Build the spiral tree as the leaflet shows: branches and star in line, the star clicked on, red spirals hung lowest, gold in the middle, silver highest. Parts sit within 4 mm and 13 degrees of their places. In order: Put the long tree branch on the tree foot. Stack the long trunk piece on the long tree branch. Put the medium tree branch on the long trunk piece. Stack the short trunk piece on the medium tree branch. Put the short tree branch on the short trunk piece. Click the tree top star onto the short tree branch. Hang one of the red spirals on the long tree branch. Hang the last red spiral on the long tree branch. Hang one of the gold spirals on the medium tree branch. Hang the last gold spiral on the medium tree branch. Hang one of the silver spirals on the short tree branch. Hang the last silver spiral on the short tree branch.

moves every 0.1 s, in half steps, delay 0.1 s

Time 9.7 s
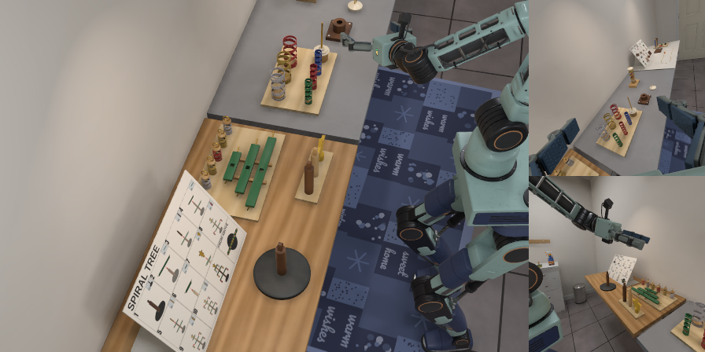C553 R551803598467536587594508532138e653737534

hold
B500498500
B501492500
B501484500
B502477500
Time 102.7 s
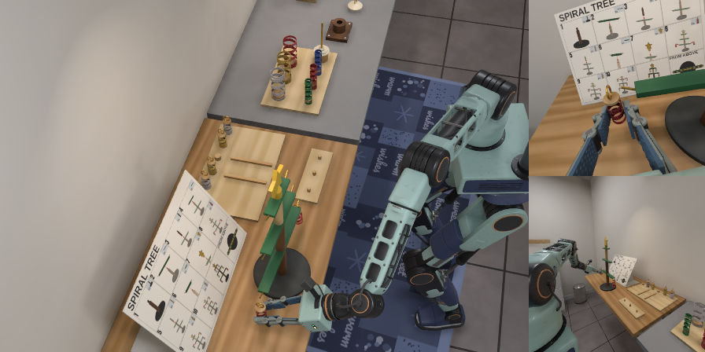C553 R474883430414548516518501598027e574808486

hold
hold
hold
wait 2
R503498508
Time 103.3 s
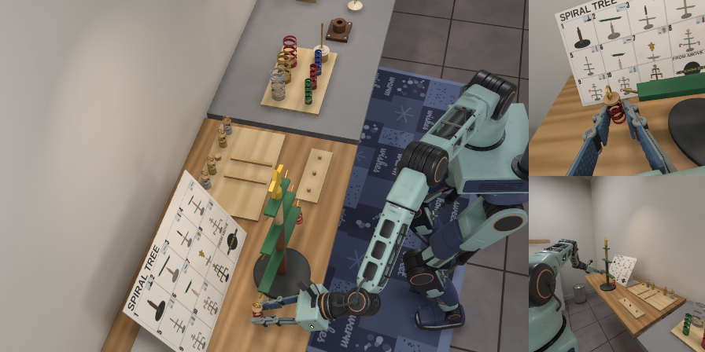C553 R474883430414548515518501598027e573807486

R509498516
R509498521
R507502520
R506506517
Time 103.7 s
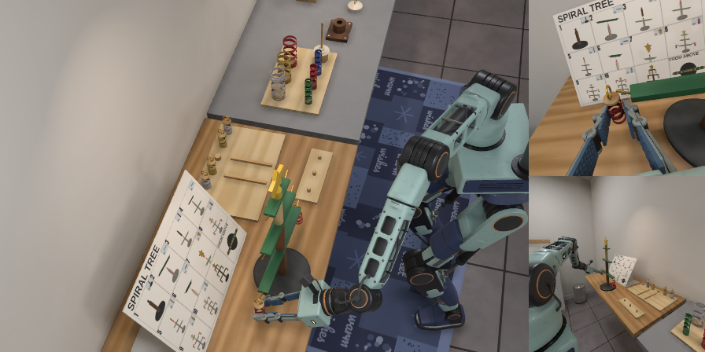C553 R475883434413548515517502598027e574802488

R506508513
R505508510
R504508512
R504506512
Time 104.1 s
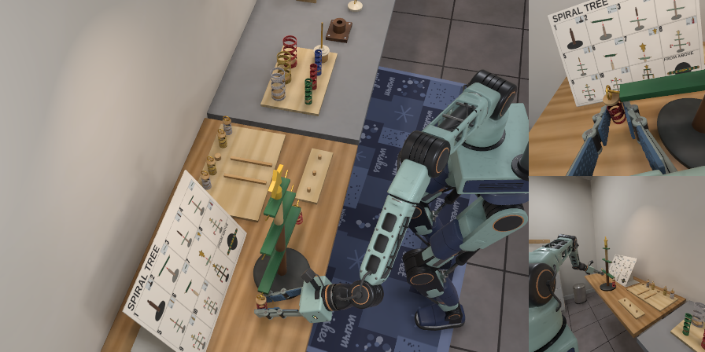C553 R476884437413548515518501598027e574800488

R503504508
R503502503
hold
hold
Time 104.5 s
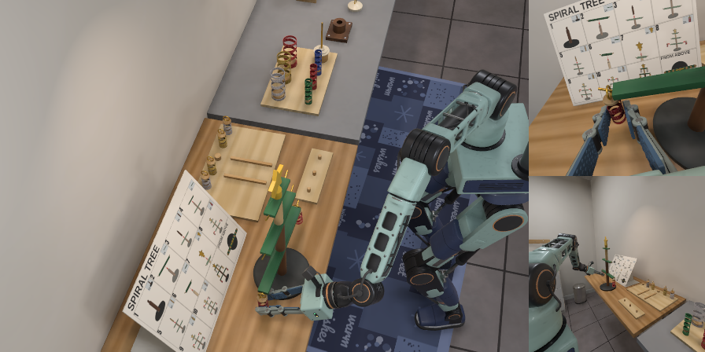C553 R477885438414548515518501598027e574799488

hold
R500500500499500502510
R500500500499500502503
hold
hold
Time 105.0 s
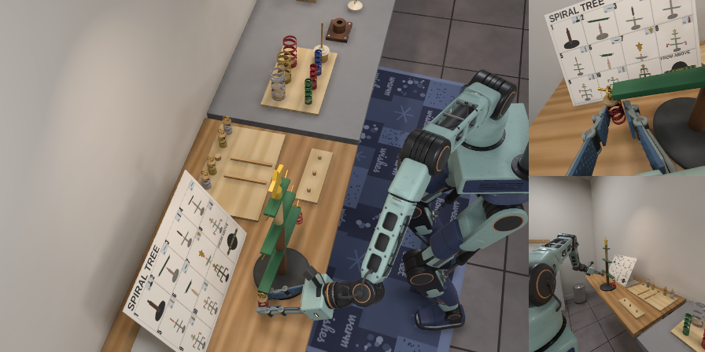C553 R477885438413547515518502598031e574799488

hold
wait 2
R500500500500500500508
hold
hold
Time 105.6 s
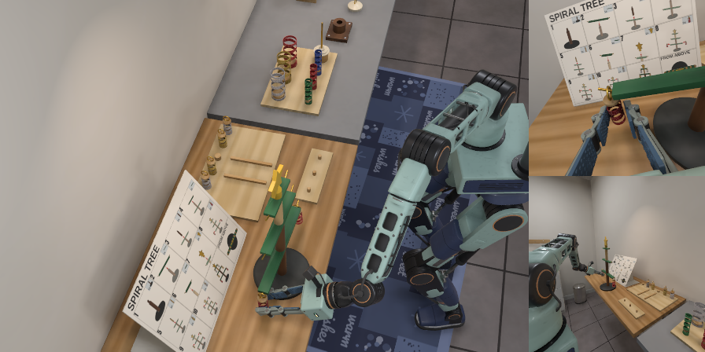C553 R477885438413547515518502598036e574799488

hold
R507496498
R523490496
R537484493
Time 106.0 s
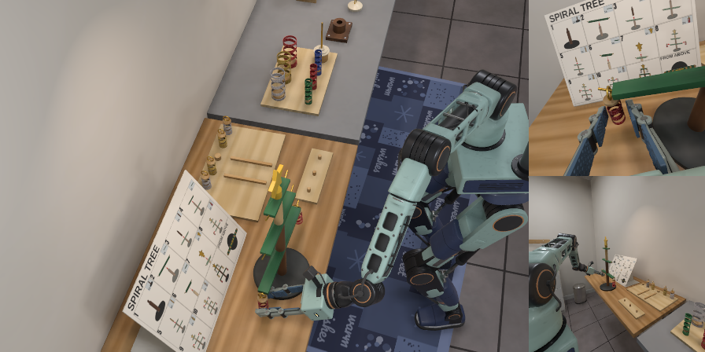C553 R478884438413547515518502598038e575798488

R543484493
R546480492e514472501
R552478493
R565470498
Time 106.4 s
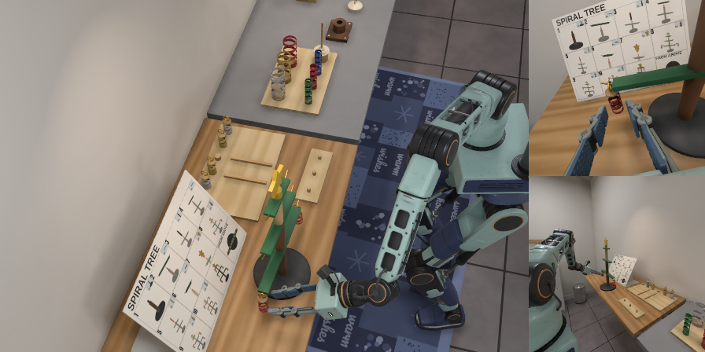C553 R488880436413547514517502598038e579791488

R584460505
R586450521503504499500
R580446547
R562448572501506498500
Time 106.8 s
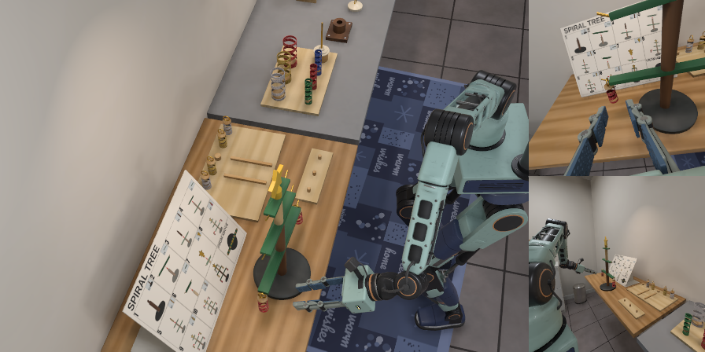C553 R506871439413547515518501598038e587776491

R537452592500508500500
R514460607502508501500
R495470610503508499500
R482476611501508498500
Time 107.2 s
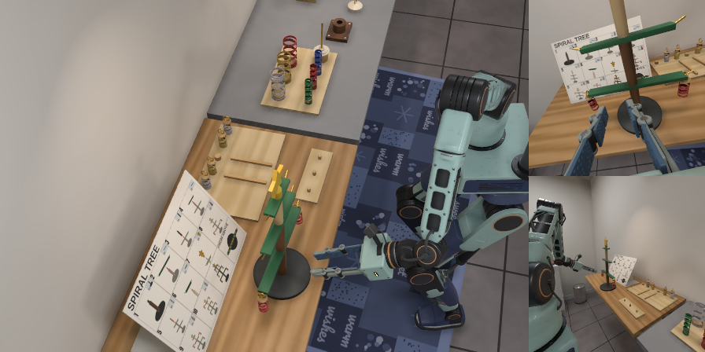C553 R513861460414547518521502598038e592761503

R472480614502508501500
R469486612502506501500
R464490608500506500500
R459492609500508500500
